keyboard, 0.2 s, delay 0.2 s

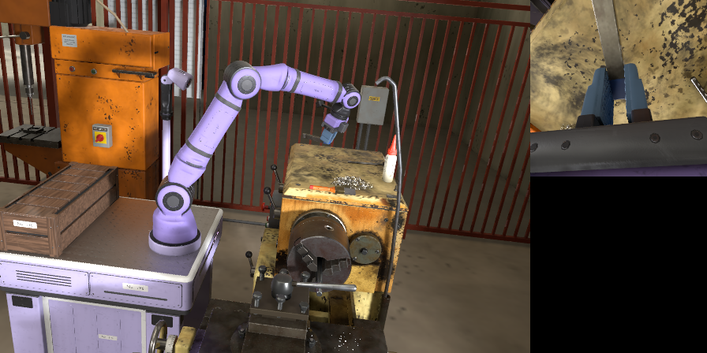R 278 470 1710, -27 94 21, 60 0 80, 16. Camera 1810, 3 35 93, 100 -8 0

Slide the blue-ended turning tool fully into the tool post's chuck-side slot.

> a20 f1 s41 e11 x16
